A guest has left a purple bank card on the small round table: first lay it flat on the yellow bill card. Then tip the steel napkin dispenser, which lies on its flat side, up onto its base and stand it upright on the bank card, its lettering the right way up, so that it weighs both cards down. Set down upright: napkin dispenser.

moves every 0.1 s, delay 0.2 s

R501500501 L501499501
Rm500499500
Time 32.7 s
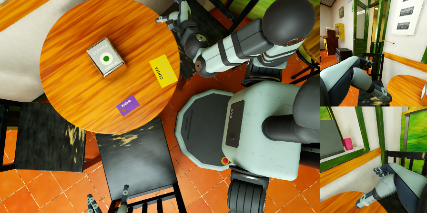C585 R502681346426552543550500587080t513490603i518589604m503590605r489590602e560607299 L463665203471549582596519522081t513510603i518411604m503411605r489410602e545673124

Ri498500500m500484499r500491501
Ri496500500m500463488r500464495
Ri496500500m501453468r502447473
Ri497500500m502465463r502457456
Rm501485474r502481464
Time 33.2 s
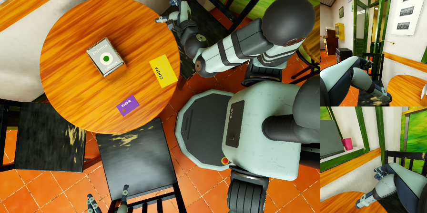C585 R502681346426552543550500587068t513490603i514589604m504552592r489553596e560607299 L463665203471549582596519522081t513510603i518411604m503411605r489410602e545673124

Rm501496489r501497482
Rm500499495r500499494
Rm500500496r500500495
R500501499500499500500t500503501i500497501
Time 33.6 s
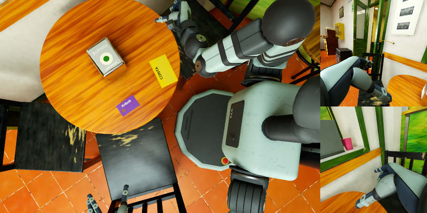C585 R502681346426552543550500587060t513489603i513589604m505537566r492533560e560607299 L463665203471549582596519522081t513510603i518411604m503411605r489410602e545673124

R499503495500497499500t500507501i500493501
R496506489501495496500t500509499i500491498
R493509483502492494500t500510494i500490493
R489513476502488493500t500511489i500492491
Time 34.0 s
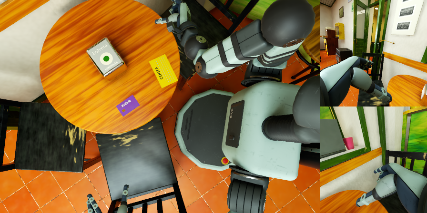C585 R501683343425553540546498589050t513496604i513581605m505537563r491533555e559608297 L463665203471549582596519522081t513510603i518411604m503411605r489410602e545673124

R487516472502486492500t500504494i500496494
R486518470502485491500t500503494i500497494e484506496
R485518469502485490500t500502499i500498500e481507504
R485517470502485490500t500509498i500493500m500500498r500501498e483508500
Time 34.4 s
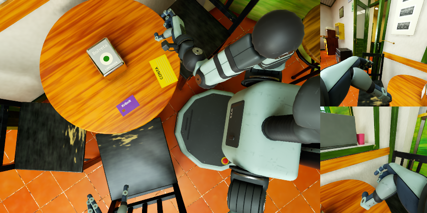C585 R495690331426561527527490596037t513505596i513572596m505537563r491533555e553610293 L463665202471549582596519522081t513510603i518411604m503411605r489410602e545673124

R485517470502485491500t500501500i500499500m500500499r500501500
R485517468502484491500t500504500i500495498m500500498r500500499
R485517468502484490500t500507499i501492497m500500497r500500498e483510501
R485518469502485490500t500510499i501490497e480511506
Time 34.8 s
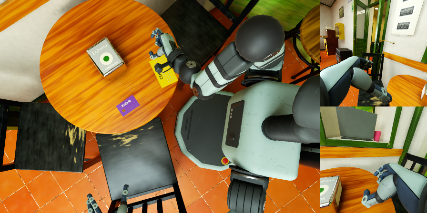C585 R487698316431571513502485599030t513510594i513568595m505537561r491534555e547613291 L463665203471549582596519522081t513510603i518411604m503411605r489410602e545673124

R485518470502485491500t500496499i500505499m500500502r500500502e483511500
R485517469502485491500t500492498i499510500
R485517468502485491500t500491499
R485517468502484491500t500496499
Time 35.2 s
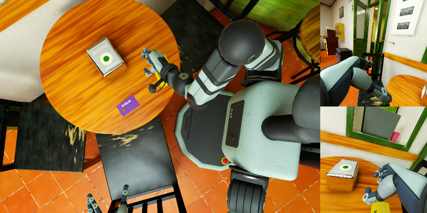C585 R481706302441581501477482596028t513511593i513567593m505537561r491534555e540618291 L463665203471550582596519522081t513510603i518411604m503411605r489410602e545673124

R484517468502484491500
R484517469502485490500
R485518469502485490500
R486516470501486492500e484514501
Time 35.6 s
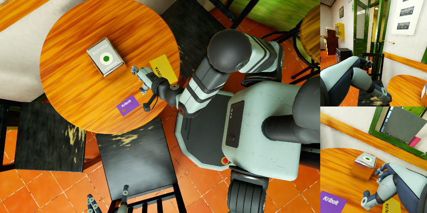C585 R474714289453588493456484588034t513508592i513571593m505537562r491534556e536621289 L463665203471549582596519522081t513510603i518411604m503411605r489410602e545673124

R488514474501487493500e482515506
R491510481501490494500e487512505
R495506488501494496500
R498503494
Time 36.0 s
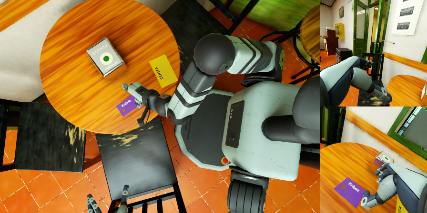C585 R468721275467594487436488576034t513508592i513571593m505537562r491534556e528628289 L463665203471549582596519522081t513510603i518411604m503411605r489410602e545673124

R500500498500499500500
hold
R501499502
hold
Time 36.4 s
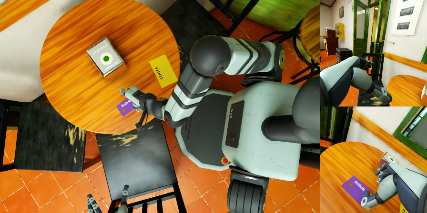C585 R467722273469594487434489574034t513508592i513571593m505537562r491534556e527629289 L463665203471549582596519522081t513510603i518411604m503411605r489410602e545673124

hold
hold
R502499501
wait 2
R501500501
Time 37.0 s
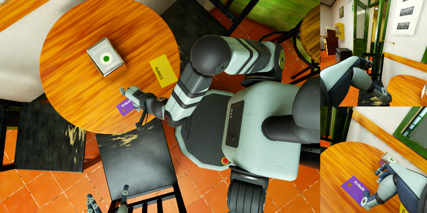C585 R467722274469594487434489575034t513508592i513571593m505537562r491534556e528629289 L463665203471549582596519522081t513510603i518411604m503411605r489410602e545673124

R499504499502500497500
R497508496504501493500e490512495
R495514492507502489500e485521492
R494518490509502487500e483528486
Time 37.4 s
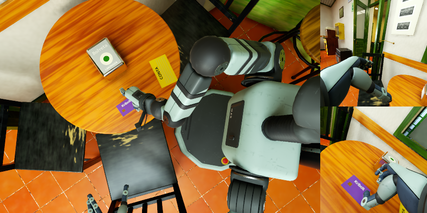C585 R467723273472595489434489574034t513508592i513571593m505537562r491534556e527629288 L463665203471549582596519522081t513510603i518411604m503411605r489410602e545673124

R496519491507502489500e484528486
R498517494505501492500e488523487
R499514498503500496500e492517492
R500509500501500499500e494512498
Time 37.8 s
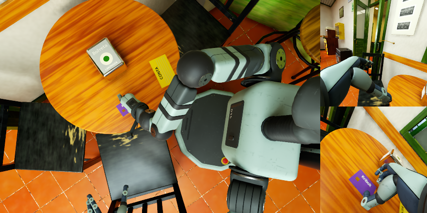C585 R465731270489599500435493576034t513508592i513571593m505537562r491534556e520640284 L462665203471549582596519522081t513510603i518411604m503411605r489410602e545673124

R501504501
hold
hold
hold
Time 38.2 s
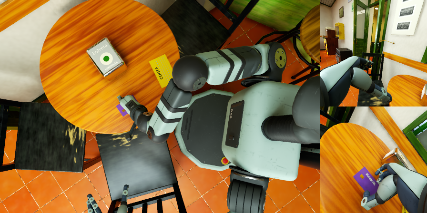C585 R465735269491600502435493575034t513508592i513571593m505537562r491534556e518645282 L463665203471549582596519522081t513510603i518411604m503411605r489410602e545673124

R501500501
R501503501
R501505501
R501505500
R501505500
R501505500
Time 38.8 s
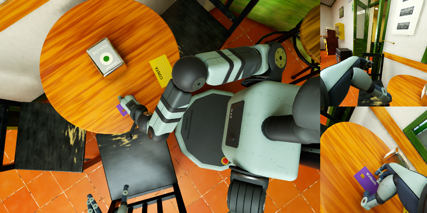C585 R465737269491600502435493576034t513508592i513571593m505537562r491534556e517646282 L463665203471549582596519522081t513510603i518411604m503411605r489410602e545673124

R501505501
R501505501
R501499501
Rt501499501
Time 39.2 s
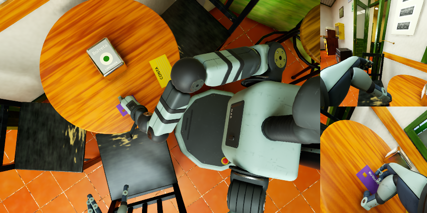C585 R465738269491600502435493576033t513508592i513571593m505537562r491534556e517647282 L463665203471549582596519522081t513510603i518411604m503411605r489410602e545673124

Rt500499501
hold
hold
hold
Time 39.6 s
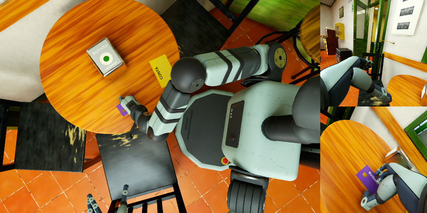C585 R465738269491600502435493576034t513507592i513571593m505537562r491534556e517647282 L463665203471549582596519522081t513510603i518411604m503411605r489410602e545673124

R499500503
R497500506499500499500
R498502506495500496500
R499504504492499494500t500501500
R500504502494499495500
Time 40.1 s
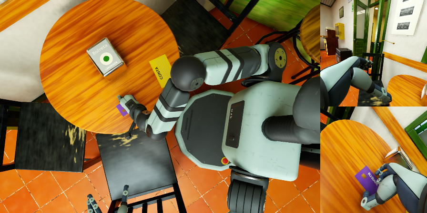C585 R464739271494600498435497576034t513507593i513571593m505537562r491534556e516646285 L463665202471549582596519522081t513510603i518411604m503411605r489410602e545673124

R501504501498500498500i500500501
hold
R502504499t500502498i500499500
Rt500505498i500495500
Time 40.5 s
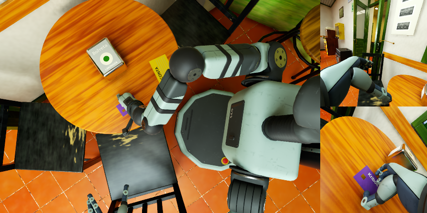C585 R464739271498600494434503575033t513508592i513570592m505537562r491534556e516646288 L463665203471549582596519522081t513510603i518411604m503411605r489410602e545673124

R502505500
Rt499500500i500499500
Rt499502500i500497500m500500499r500500499
Rt500502500m500500497r500500497
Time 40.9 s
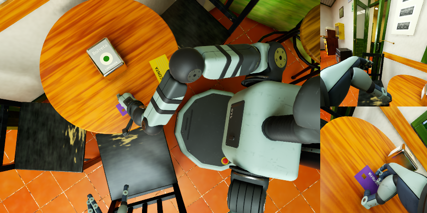C585 R463739271497600494434503575031t513510591i513570591m505537562r491534556e516646288 L463665203471549582596519522081t513510603i518411604m503411605r489410602e545673124

hold
Rm500500497
Rm500500497r500500498
hold
hold
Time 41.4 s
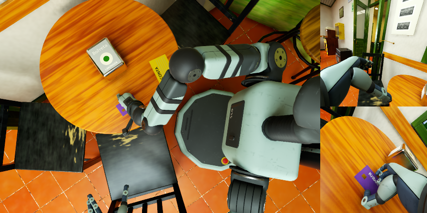C585 R463739271497600494434503575031t513509591i513570590m505537559r491534553e516646288 L463665203471549582596519522081t513510603i518411604m503411605r489410602e545673124

R503503499r500501498
R503501498
R504498497
R505494497500499500500
R507490501500497502500
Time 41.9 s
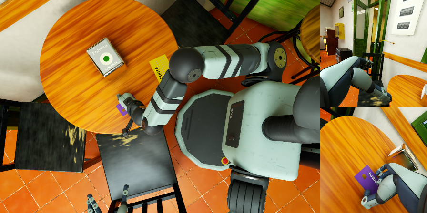C585 R464739271498600494434503575031t513509591i513570590m505537557r491535550e516646288 L463665203471549582596519522081t513510603i518411604m503411605r489410602e545673124

R509488506500494504500
R513489511501489506500
R515491514501486508500
R517493514501485509500
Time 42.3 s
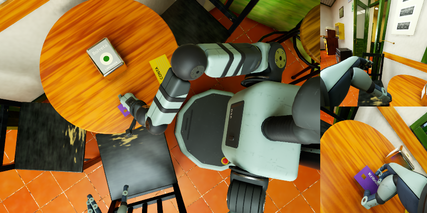C585 R467735272494600494429500570031t513509592i513569591m505537557r491535550e518640292 L463665203471549582596519522081t513510603i518411604m503411605r489410602e545673124

R518493515501484509500
R518493515501484509500
R518493516501484509500
R517494516501484508500
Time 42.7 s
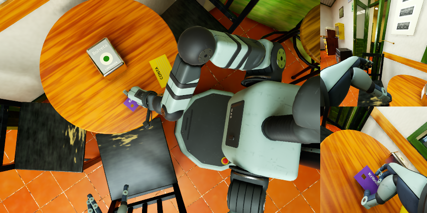C585 R472732277484598493417490554031t513509592i513569591m505537557r491535550e521635298 L463665203471549582596519522081t513510603i518411604m503411605r489410602e545673124

R517495515501484507500
R517497515501483504500
R517499516502483500500
R517501516503483496500
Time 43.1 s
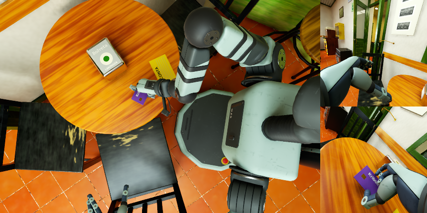C585 R480730284474596490407477529031t513509592i513569591m505537557r491535550e526631313 L463665203471549582596519522081t513510603i518411604m503411605r489410602e545673124

R516502515503482495500
R516502515503482495500
R517502515504482494500
R516502515504482494500
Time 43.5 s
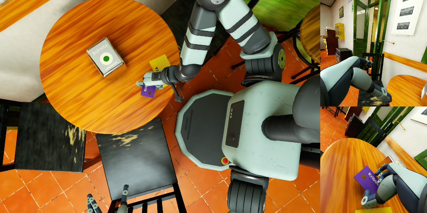C585 R487730290480597488402481506031t513509592i513569591m505537557r491535550e533634335 L463665203471549582596519522081t513510603i518411604m503411605r489410602e545673124

R516502515504482495500
R516503515504482495500
R516503515504482495500
R516503515504482494500
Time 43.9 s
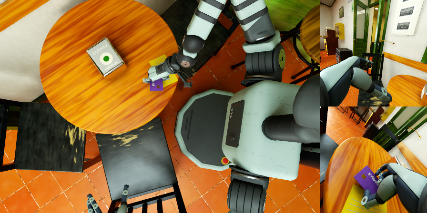C585 R494732297492599490403490480031t513509592i513569591m505537557r491535550e547642356 L463665203471549582596519522081t513510603i518411604m503411605r489410602e545673124

R515503515504483494500e521511515
R512505512503487496500e514511511
R509508508502491497500e506507506
R505507504501495498500e500504502
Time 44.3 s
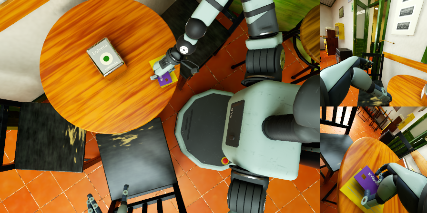C585 R501733304503600495411500454031t513509592i513569591m505537557r491535550e558647364 L463665203471549582596519522081t513510603i518411604m503411605r489410602e545673124

R502505501e498502500
R501503500
hold
hold
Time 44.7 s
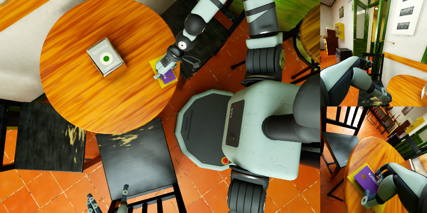C585 R503737306506600497415504447031t513509592i513569591m505537557r491535550e560650366 L463665203471550582596519522081t513510603i518411604m503411605r489410602e545673124

hold
R500502503
R499503504
R499503503
R500503501
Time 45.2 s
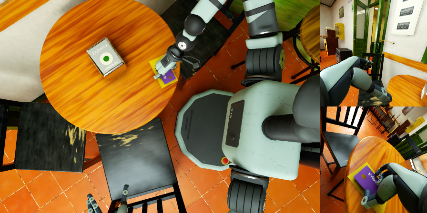C585 R503738307506600497415504447031t513509592i513569591m505537557r491535550e560650366 L463665203471549582596519522081t513510603i518411604m503411605r489410602e545673124

hold
hold
R501499500t500501500i500499500
R501498500t500499500i500501500
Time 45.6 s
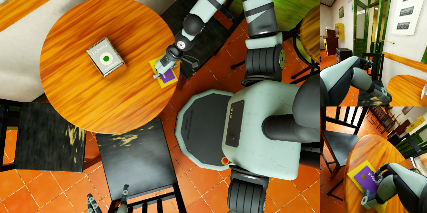C585 R503739307506600497415504447031t513509592i513569591m505537557r491535550e559651366 L463665203471549582596519522081t513510603i518411604m503411605r489410602e545673124

Rt501499501i500501501
Rt501498502i500502502
R501499500t500497503i500504504m500500502r500499502
Rm500500504r500499504
Rm500500504r500499504
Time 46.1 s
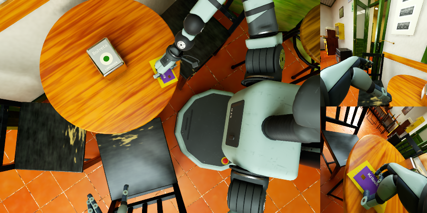C585 R503738307506600497415504447034t514508593i513571593m505537557r491535550e560651366 L463665203471549582596519522081t513510603i518411604m503411605r489410602e545673124

Rt499499501i500501501m500500503r500500503
hold
Ri500500501
R501499500
R501495500
R498489501500500501500i500501501
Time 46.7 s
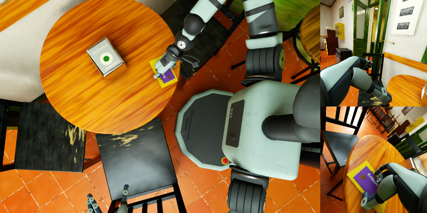C585 R503738307506600497415504447037t512505595i513573596m505537562r491534555e560650366 L463665203471549582596519522081t513510603i518411604m503411605r489410602e545673124

R492480503500499502500
R483474505500499503500i500500499
R473470507499499505500i500499499r500500501
R465468508499498507500m500500501
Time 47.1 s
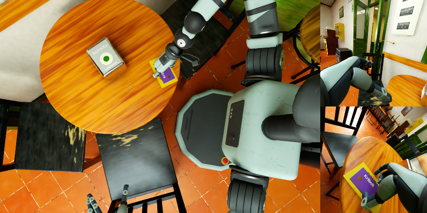C585 R501733307505600497416502446037t512505595i513574597m505537562r491534555e562648366 L463665203471550582596519522081t513510603i518411604m503411605r489410602e545673124

R462467509499498508500
R460468510499498508500
R459469510498498508500
R457473510498498509500
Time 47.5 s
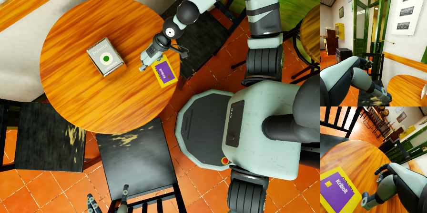C585 R486719311495600496417494444037t512505595i513573596m505537562r491534556e562644364 L463665203471549582596519522081t513510603i518411604m503411605r489410602e545673124

R455478511498498510500
R454481511499498510500
R455483511499498509500
R462486509498498508500
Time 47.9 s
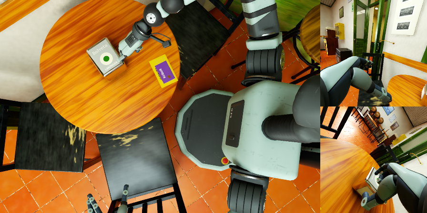C585 R464706316481598492421480442037t512505595i513573596m505537563r491534556e553642359 L463665203471550582596519522081t513510603i518411604m503411605r489410602e545673124

R474490507499499506500
R486494505
R495496502500500502500
hold
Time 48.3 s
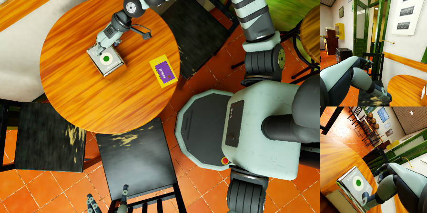C585 R449701320472595491425472440037t512505595i513573596m505537563r491534556e546643356 L463665203471550582596519522081t513510603i518411604m503411605r489410602e545673124

hold
hold
R501500500t500497502i500505501m500500503
Rt501487505i501516501m499508518r500500511
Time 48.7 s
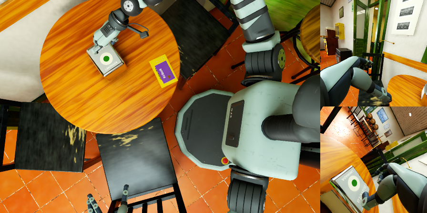C585 R448701320471595491425471440037t512505595i513573596m505537563r491534556e546643356 L463665203471549582596519522081t513510603i518411604m503411605r489410602e545673124

Rt501476502i503525498m498536533r498516533
Rt500470493i505529493m498563526r497555538
Rt500476489m499561510r498572520
Ri503511495m501538496r500555501
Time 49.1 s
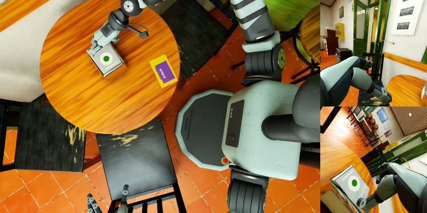C585 R448701320471595491425471440075t513487600i514594596m503556591r490540580e546643356 L463665203471549582596519522081t513510603i518411604m503411605r489410602e545673124

Ri501504498m501518493
Rr501512494
Rr500507496
R499502501499500497500
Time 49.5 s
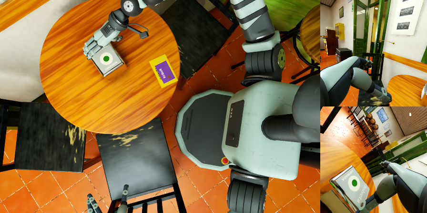C585 R448701320471595491425471440080t513469589i518610590m503609591r489607591e546643356 L463665203471549582596519522081t513510603i518411604m503411605r489410602e545673124

R497505501499500493500
R494510502498500488500
R491514503498500484500
R490517503498500483500
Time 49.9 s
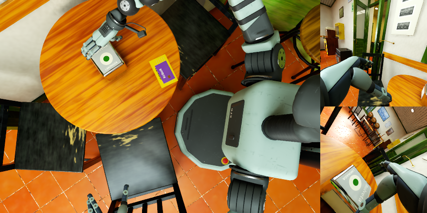C585 R447703320481597489423478441080t513469589i518610590m503610591r489611588e542644353 L463665203471549582596519522081t513510603i518411604m503411605r489410602e545673124

R490517503497500482500
R491517503497500484500
R493518502498501488500
R497519501499501493500
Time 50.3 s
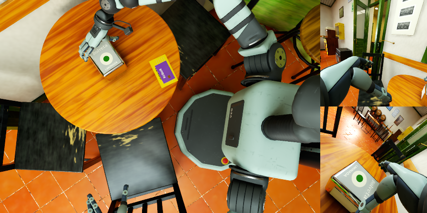C585 R443710321504599485419494441080t513469589i518610590m503610591r489611588e532647346 L463665203471550582596519522081t513510603i518411604m503411605r489410602e545673124

R500519501500500497500
R501515501
R501510500
R501505500
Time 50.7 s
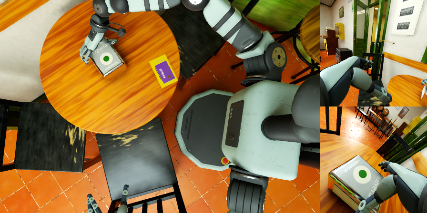C585 R442719322514598484419502441080t513469589i518610590m503610591r489611588e525654342 L463665203471549582596519522081t513510603i518411604m503411605r489410602e545673124

hold
Rt499500500
hold
Rt499501501i500499501m500499501r500498501
Rt500505504i500495504m500495504r500495504
Rr500495504
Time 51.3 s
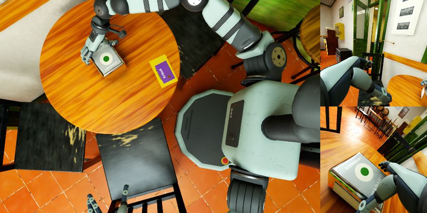C585 R442721321513598484419501441080t512469589i518610590m503610591r489611588e524655342 L463665203471549582596519522081t513510603i518411604m503411605r489410602e545673124

Rt500502502i500495504m500496504r500495504
Rt500498498i500496504m500496504r500495504
Ri500496504m500496504r500495504
Ri500494504m500495504r500495503
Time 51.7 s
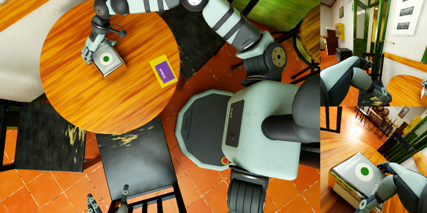C585 R442720322513598484419501441080t513471592i518604595m503605596r489604593e524655342 L463665203471549582596519522081t513510603i518411604m503411605r489410602e545673124

Ri500492505m500494504r500495503
Ri500497502m500494504r500495503
Ri500499500m500494503r500496503
Rm500494503r500496503
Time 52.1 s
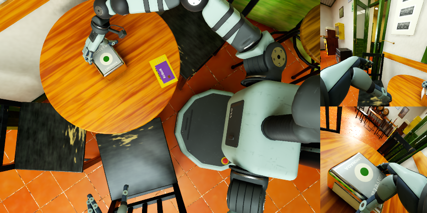C585 R441720321513598484419501441080t513469589i518599599m503598601r490598597e524655342 L463665203471549582596519522081t513510603i518411604m503411605r489410602e545673124

Rm500494503r500501500
Rt500503502i500496502m500499500r500499500
Rt499505504i500495503r500498501
Rm500499499r500498501
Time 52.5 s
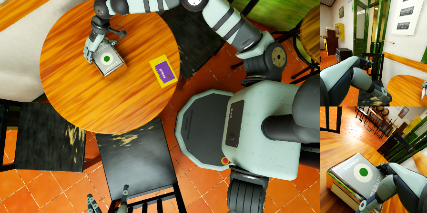C585 R441720321513598484419501441080t513469589i518598599m504594603r490597599e524655342 L463665203471549582596519522081t513510603i518411604m503411605r489410602e545673124

Rt499505504i500496502m500497501
Rr500498501
R502501501t499504503i500495502m500497501
Rt499505503i500494502m500496501
Rt499505503i500494502m500496501r500498501
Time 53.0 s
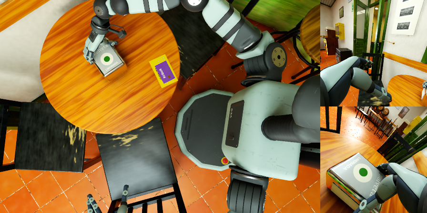C585 R441720321513598484419501441080t514473593i518596600m504594603r490595600e524655342 L463665203471549582596519522081t513510603i518411604m503411605r489410602e545673124

Rt499504502i500494503m500495502
Ri500494503m500494502r500497501
Rt498503502i499493504m500493502
Ri499491503r500497501
